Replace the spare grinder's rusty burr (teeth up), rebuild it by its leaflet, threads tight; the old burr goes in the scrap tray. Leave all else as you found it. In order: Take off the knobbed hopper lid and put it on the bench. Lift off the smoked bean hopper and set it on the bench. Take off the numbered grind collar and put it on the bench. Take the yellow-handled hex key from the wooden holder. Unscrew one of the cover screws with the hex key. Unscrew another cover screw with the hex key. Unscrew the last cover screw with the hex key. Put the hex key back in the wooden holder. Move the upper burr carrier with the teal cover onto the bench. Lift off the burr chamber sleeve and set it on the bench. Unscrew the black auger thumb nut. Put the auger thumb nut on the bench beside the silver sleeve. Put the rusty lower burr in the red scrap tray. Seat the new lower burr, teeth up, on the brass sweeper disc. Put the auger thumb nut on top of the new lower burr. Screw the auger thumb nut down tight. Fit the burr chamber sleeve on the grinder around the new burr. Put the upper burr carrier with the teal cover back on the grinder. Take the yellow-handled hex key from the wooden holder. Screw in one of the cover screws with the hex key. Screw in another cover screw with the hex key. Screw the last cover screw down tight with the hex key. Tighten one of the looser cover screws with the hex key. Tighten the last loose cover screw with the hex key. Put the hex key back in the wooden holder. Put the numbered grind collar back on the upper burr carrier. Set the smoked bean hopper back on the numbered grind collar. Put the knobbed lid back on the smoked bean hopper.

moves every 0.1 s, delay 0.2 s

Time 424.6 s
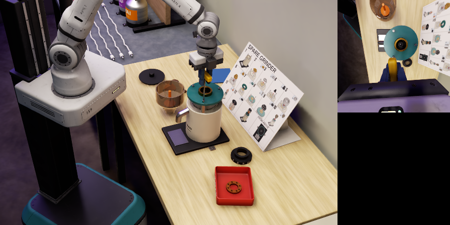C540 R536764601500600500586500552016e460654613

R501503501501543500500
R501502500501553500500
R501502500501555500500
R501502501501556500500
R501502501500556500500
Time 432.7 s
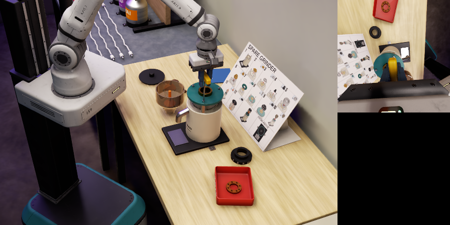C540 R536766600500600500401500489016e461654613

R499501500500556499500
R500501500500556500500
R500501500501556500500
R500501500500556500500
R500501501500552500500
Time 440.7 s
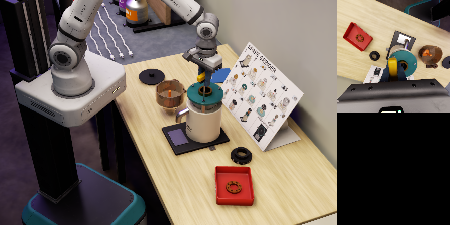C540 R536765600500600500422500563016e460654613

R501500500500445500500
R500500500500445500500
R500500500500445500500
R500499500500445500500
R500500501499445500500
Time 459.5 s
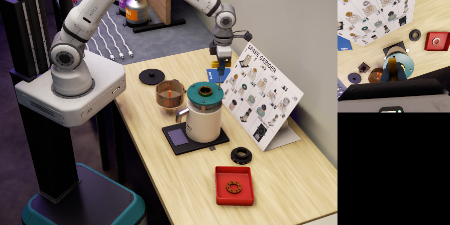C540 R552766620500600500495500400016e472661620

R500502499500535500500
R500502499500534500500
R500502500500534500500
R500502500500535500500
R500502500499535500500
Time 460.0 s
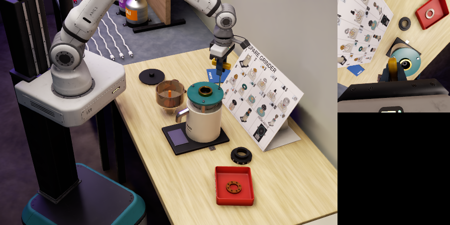C540 R552766620500600500439500421016e472661620

R500502500499534500500
R500502499500534500500
R499502499500535500500
R499502500500535500500
R499502500499534500500
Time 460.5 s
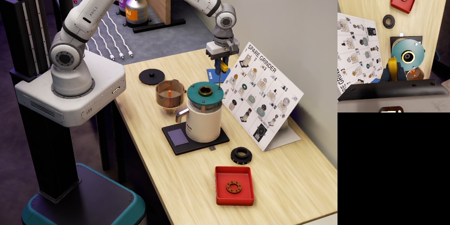C540 R552766620500600500404500470016e472661620

R499502500500533500500
R499502499500526500500
R499502499500518500500
R500502500499514500500
R500502500499513500500
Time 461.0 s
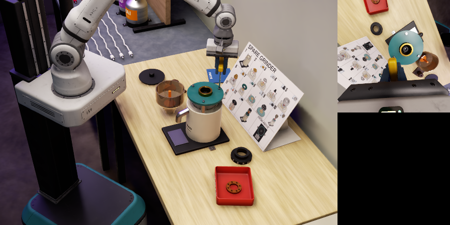C540 R552766620500600500401500516016e472660620

R500502499500513500500
R499502499500512500500
R499502500500512500500
R499502500499513500500
R499502500500513500500
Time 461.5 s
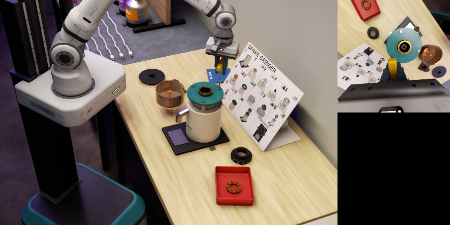C540 R552766620500600500406500535016e472661620

R499502499500513500500
R500502499500513500500
R500502500499514500500
R499502500499522500500
R499502500500530500500
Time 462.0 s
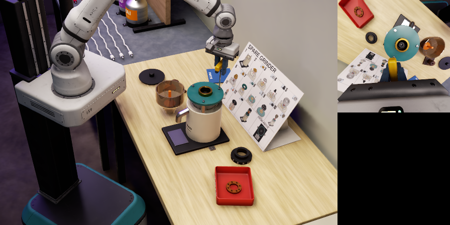C540 R552766620500600500417500556016e472660620

R499502499500535500500
R499500500500493500500
hold
R500499501
hold
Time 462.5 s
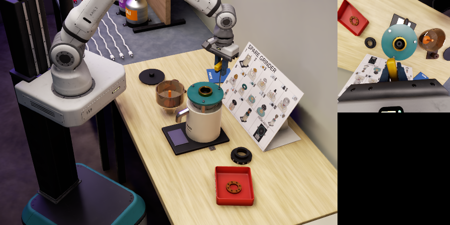C540 R552766619499600500421499561016e472661620

hold
R500499501500499499500
R500499501500495499500
R500496501500496499500
R500492501500496500500
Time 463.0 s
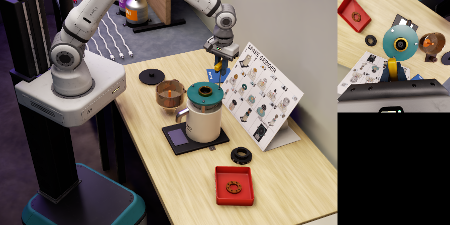C540 R551766619500600499420500560016e472661620

R498488501500489500500
R496489501501478499500
R493494501500464499500
R491498501500453500500
R489500502499448501500
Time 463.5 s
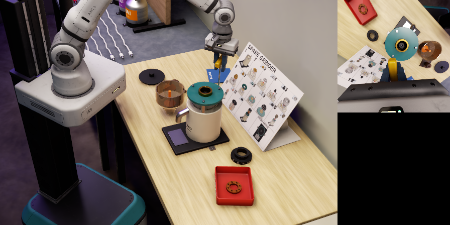C540 R550762620501600500404501529016e468658620

R490500502499447501500
R490500502500447500500
R490500502500447500500
R490500501499447500500
R490499502499447500500
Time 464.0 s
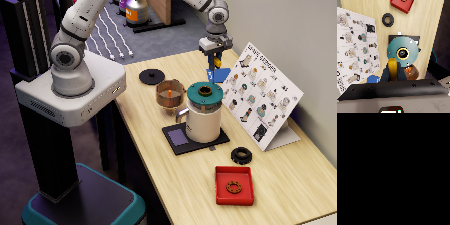C540 R545762621501600500416501445016e465656621

R490499502499447501500
R490500502499447501500
R490500502500447500500
R490500502500447500500
R490499501499447500500
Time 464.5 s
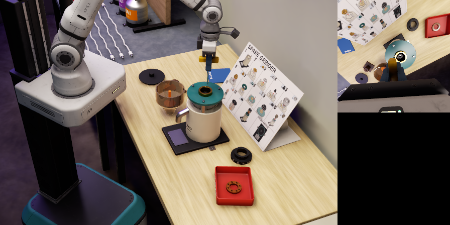C540 R540763622500600500499500400016e462654621

R490500502499447500500
R491500502499447500500
R490500502499447501500
R490500502499447501500
R490500502500447500500
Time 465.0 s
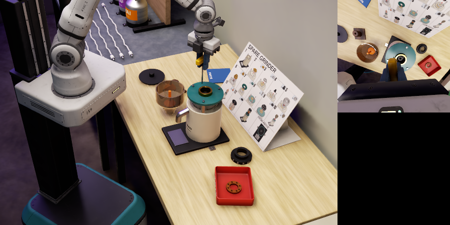C540 R534762623501600500588499452016e457652622

R490499502500447500500
R490499502500447500500
R490500502499447500500
R491500502499451500500
R494503501500466500500
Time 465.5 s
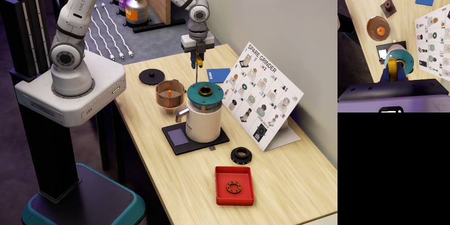C540 R529763624501600500593499537016e454650622

R497506500500481500500
R499505500500492500500
hold
hold
R500500500
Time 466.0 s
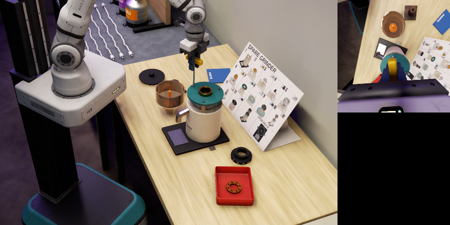C540 R527764624501600500567500574016e452650622

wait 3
R499500499
R499501498
R499504498
R499506499
R500505500
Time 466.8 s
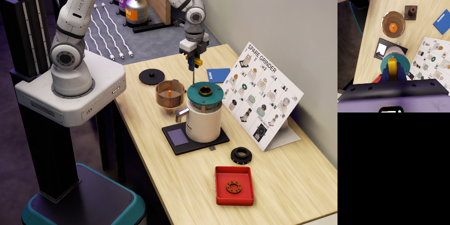C540 R527765624501600500568500574016e452650622

hold
hold
R500501500500523500500
R501501500500546500500
R501501500500555500500
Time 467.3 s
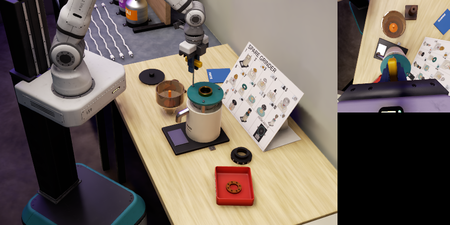C540 R527766624501600500570499571016e453650622

R501501500500556500500
R501501500500556500500
R501501500500557500500
R501501500500557499500
R501501500501555499500
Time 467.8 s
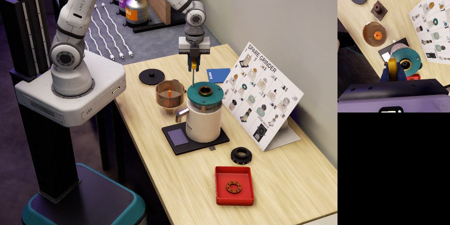C540 R527766624500600500598500479016e454650622

R501501499501547499500
R501501499500538500500
R501501500500534500500
R501501500500533500500
R500501499500533499500
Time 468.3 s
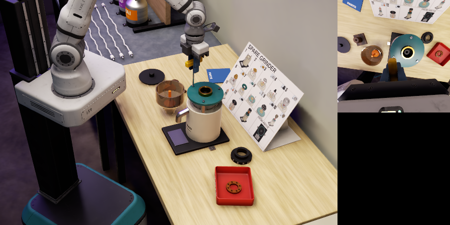C540 R527766624500600500553500415016e454650622

R500501499500533499500
R501501499500533499500
R501501499500533500500
R501501499500533500500
R500501499500533499500
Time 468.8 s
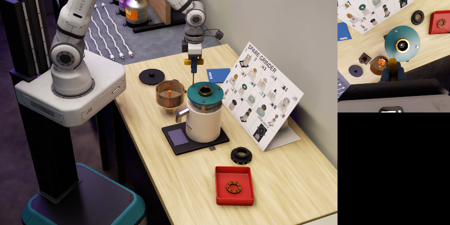C540 R527766624500600500489500401016e454650622

R500501499500533499500
R500501499500533500500
R501501499500533500500
R500501500500533500500
R500501500500533499500
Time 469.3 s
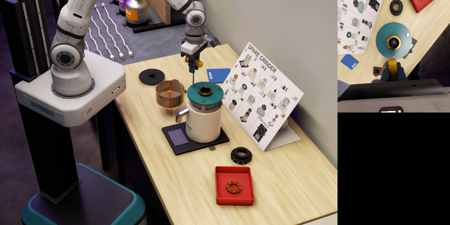C540 R527766624500600500439500421016e454650622

R500501499500533499500
R500501499500534500500
R500501499500534500500
R500501499500533500500
R500501499500533499500
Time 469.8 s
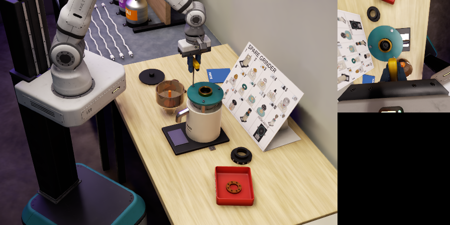C540 R527766623500600500405500469016e454650622

R500501499500535499500
R500500500500494500500
hold
hold
R500500500
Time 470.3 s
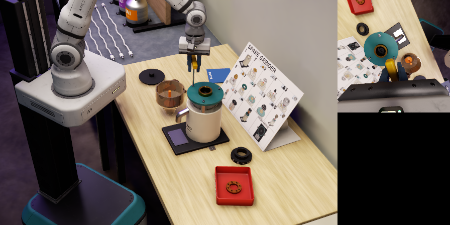C540 R527766623500600500400500499018e454651622

hold
R500499500500501500500
R500498500500498500500
R500495500500496499500
R500488500
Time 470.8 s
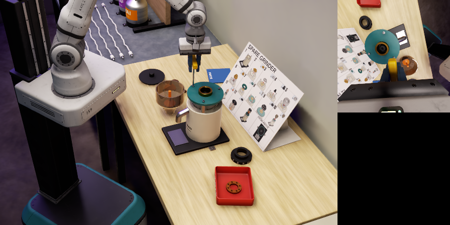C540 R527766623500600500400500490016e454651622

R499482504500496500500
R496480515500485500500
R493488528500473500500
R490500539500465500500
R487511545500461500500
